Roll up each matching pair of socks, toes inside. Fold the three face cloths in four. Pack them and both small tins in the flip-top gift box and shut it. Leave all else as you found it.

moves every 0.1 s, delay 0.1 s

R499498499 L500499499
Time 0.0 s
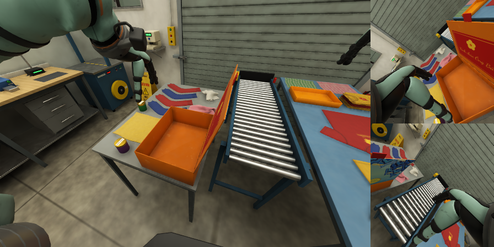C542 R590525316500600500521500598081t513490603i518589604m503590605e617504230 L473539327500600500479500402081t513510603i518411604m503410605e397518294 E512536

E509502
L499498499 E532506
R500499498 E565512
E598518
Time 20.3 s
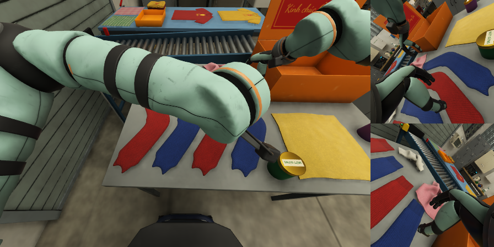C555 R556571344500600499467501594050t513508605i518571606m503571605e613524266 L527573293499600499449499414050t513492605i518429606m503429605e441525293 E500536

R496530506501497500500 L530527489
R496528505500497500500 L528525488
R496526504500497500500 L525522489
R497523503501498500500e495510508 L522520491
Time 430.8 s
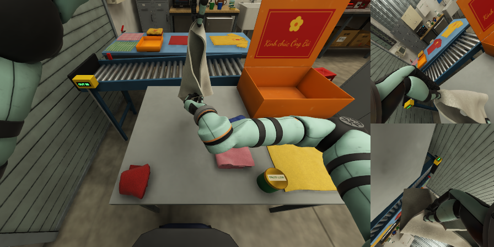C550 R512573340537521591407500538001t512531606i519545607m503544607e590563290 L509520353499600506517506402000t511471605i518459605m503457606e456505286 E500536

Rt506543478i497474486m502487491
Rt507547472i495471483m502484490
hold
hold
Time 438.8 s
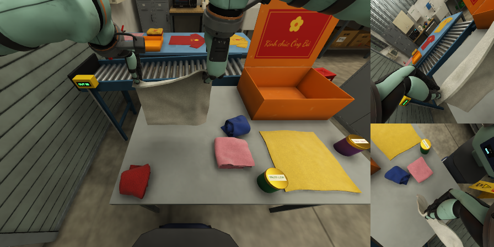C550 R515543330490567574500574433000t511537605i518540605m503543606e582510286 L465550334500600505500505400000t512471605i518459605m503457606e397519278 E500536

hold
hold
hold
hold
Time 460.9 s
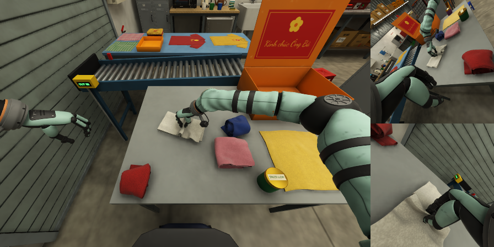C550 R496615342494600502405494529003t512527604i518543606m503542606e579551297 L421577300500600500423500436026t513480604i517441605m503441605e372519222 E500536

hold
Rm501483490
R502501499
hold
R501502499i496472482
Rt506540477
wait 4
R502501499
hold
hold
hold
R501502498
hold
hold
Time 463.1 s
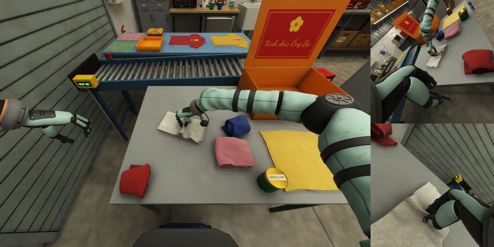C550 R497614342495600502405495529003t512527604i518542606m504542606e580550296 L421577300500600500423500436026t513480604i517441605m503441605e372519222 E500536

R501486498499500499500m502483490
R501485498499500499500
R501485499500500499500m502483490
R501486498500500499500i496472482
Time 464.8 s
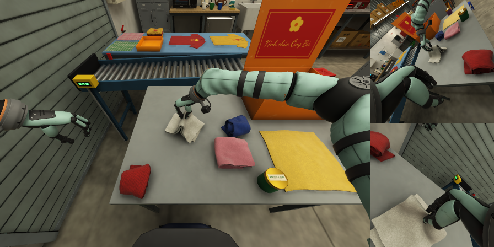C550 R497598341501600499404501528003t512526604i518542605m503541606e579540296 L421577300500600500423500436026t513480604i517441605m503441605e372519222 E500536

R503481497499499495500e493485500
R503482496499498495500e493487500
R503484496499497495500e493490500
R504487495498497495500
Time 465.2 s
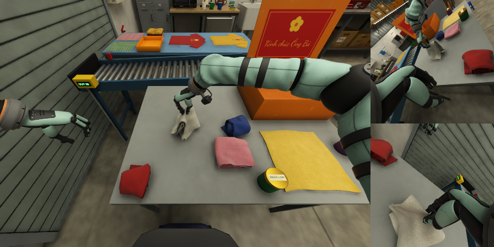C550 R498590340508600498404508526003t512526604i518542605m503541606e578533296 L421577300500600500423500436026t513480604i517441605m503441605e372519222 E500536

R506490493498497493500m502484490
R508491492498496492500
R509492491498496491500
R510493490498496490500
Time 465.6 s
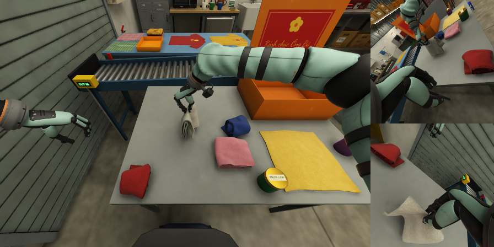C550 R500586338517599496404517521002t512526604i518542605m503540606e576529295 L421577300500600500423500436026t513480604i517441605m503441605e372519222 E500536

R510493489498496490500
R509494489499495490500
R508497489499496490500i496473483
R506499489498496490500
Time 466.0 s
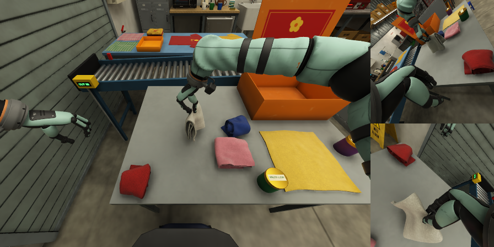C550 R505584333533594495407533514002t512526605i518541605m503540606e574525295 L421577300500600500423500436026t513480604i517441605m503441605e372519222 E500536

R505500489498496491500t506542476
R505501490499497491500
R505502489499497490500
R504503489499497490500
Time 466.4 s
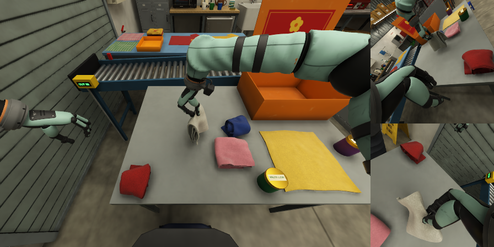C550 R508584329546589496412546508002t513525605i518541605m503539605e571522294 L421577300500600500423500436026t513480604i517441605m503441605e372519222 E500536

R504502490500497492500
R504502491500497493500
R503501493500498495500
R502500496500499497500i496473483
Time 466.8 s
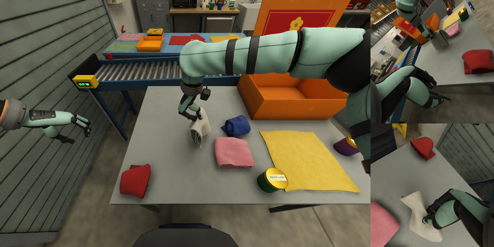C550 R510586325557582497418557504002t513525605i518540605m503539605e567520294 L421577300500600500423500436026t513480604i517441605m503441605e372519222 E500536

R501499498
Rt506543476
hold
hold
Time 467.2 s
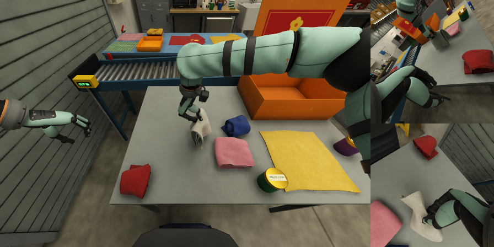C550 R510586324559581498419559503002t513525605i518540605m503538605e566520294 L421577300500600500423500436026t513480604i517441605m503441605e372519222 E500536

hold
hold
hold
hold
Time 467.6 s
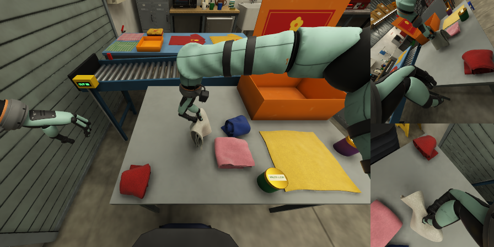C550 R510586324559581498419559503002t513525605i518540605m503539605e566520294 L421577300500600500423500436026t513480604i517441605m503441605e372519222 E500536

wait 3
R497500499500500499500
R493501498500500497500
R491501498500500496500
R490502498500500496500
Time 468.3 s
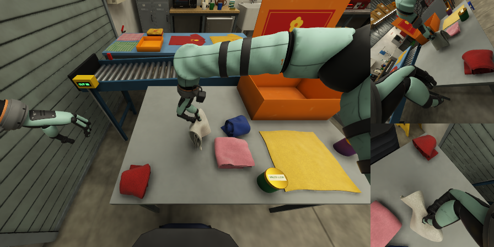C550 R509586324560580498420560503002t513525605i518540605m503539605e563520295 L421577300499600500423500436026t513480604i517441605m503441605e371519222 E500536

R488503497500500496500
R487503497500500496500e477501500
R488503497500500496500
R489503497500500496500
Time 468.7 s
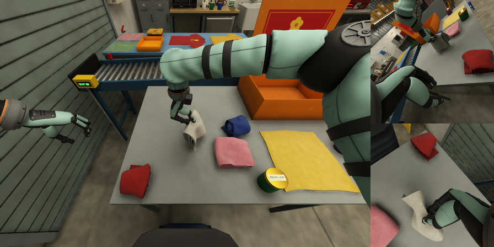C550 R503588323565576497424565503002t513525605i518540605m503538605e555520295 L421577300499600500423500436026t513480604i517441605m503441605e372519222 E500536

R489504498500500496500
R490504498501500496500
R491505497501500497500
R491505497500500497500
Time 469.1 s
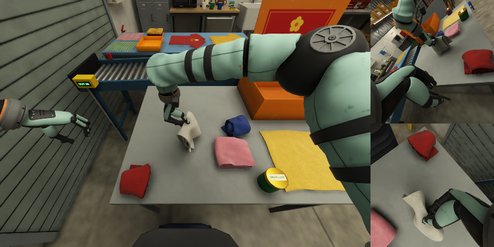C550 R498590323570571497429570503002t513525605i518540605m504538605e547522294 L421577300499600500423500436026t513480604i517441605m503441605e372519222 E500536

R491505498500500497500
R491506498500500497500
R491506497500499497500
R491506497500499497500
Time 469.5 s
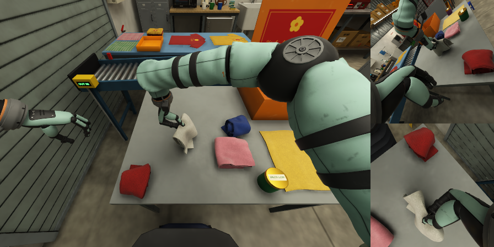C550 R494593322573568496432573503002t513525605i518540605m504538605e540525294 L421577300499600500423500436026t513480604i517441605m503441605e372519222 E500536

R492506498500500497500
R493507498501500497500
R493507498501500497500t506544475e486516499
R492508498500500497500e485519498
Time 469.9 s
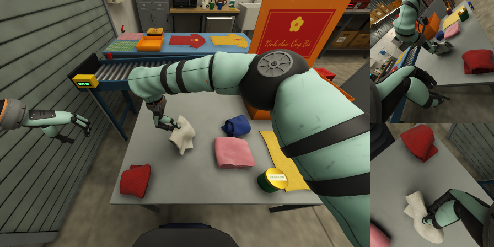C550 R490596322576564497436576502002t513525605i518540605m504538605e533528293 L421577300499600500423500436026t513480604i517441605m503441605e372519222 E500536

R492509498500500496500e483519496 L501499499
R493509498500500496500e484518495
R494509498500500497500e485518496
R495507497501500497500e487516496
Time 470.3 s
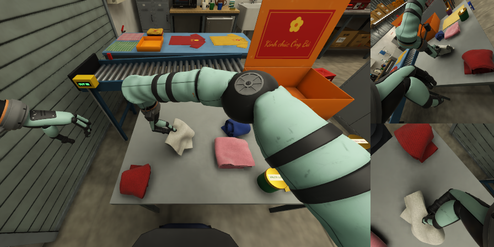C550 R486601322580560496440580502002t513525605i518540605m504538605e527536292 L421577300500600500423500436026t513480604i517441605m503441605e372519222 E500536

R496506497e490515497
R497504498500499498500
R499502499
hold
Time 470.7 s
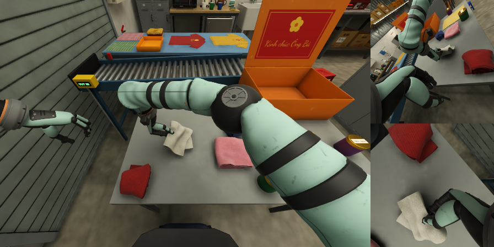C550 R484604321582558497442582502002t513525605i518540605m504538605e523541291 L422577300500600500423500436026t513480604i517441605m503441605e372519222 E500536

hold
hold
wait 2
R502498498
hold
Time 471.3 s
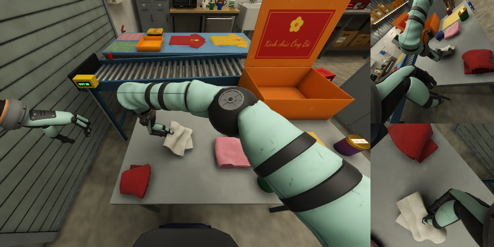C550 R483604321582557497443582502002t513525605i518540605m504538605e522542290 L421577300500600500423500436026t513480604i517441605m503441605e372519222 E500536

R502498499
hold
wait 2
Re501511501
Re503519502
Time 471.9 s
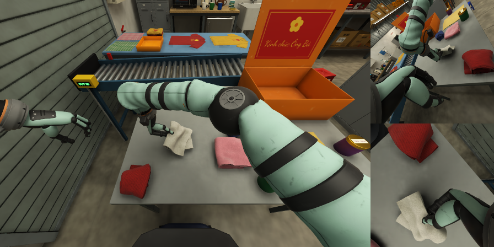C550 R483604321582557497443582502002t513525605i518540605m504538605e523542290 L421577300500600500423500436026t513480604i517441605m503441605e372519222 E500536

Re503521502
Re502521500
R500500498500500500500e499518498
R497501498500500501500e495511496
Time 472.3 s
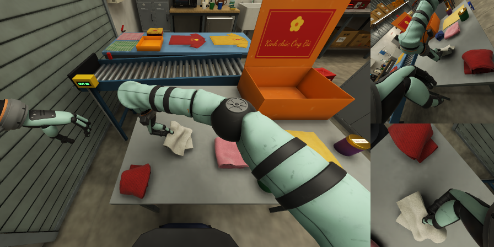C550 R483604321582557497443582502002t513525605i518540605m504538605e525549292 L421577300500600500423500436026t513480604i517441605m503441605e372519222 E500536

R494502498500500502500
R493503497500499503500
R492504497501499503500
R492503498501499503500
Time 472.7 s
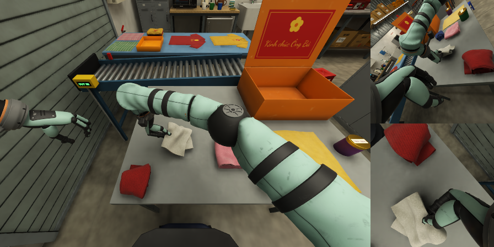C550 R480606321580560497440580501002t513525605i518540605m504538605e524553291 L422577300500600500423500436026t513480604i517441605m503441605e372519222 E500536

R492502498500499503500
R492503497500499503500
R492503497500499503500
R492502497500499503500
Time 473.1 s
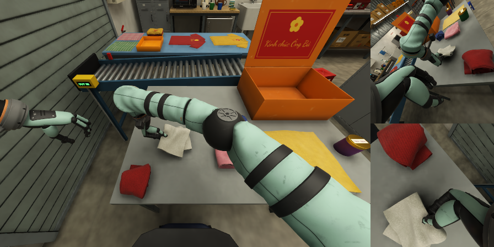C550 R476608321577564498436577501002t513525605i518540605m504538605e521554289 L422577300500600500423500436026t513480604i517441605m503441605e372519222 E500536

R494502497501499503500
R495501497
R497500498500499501500
R499499498500499501500
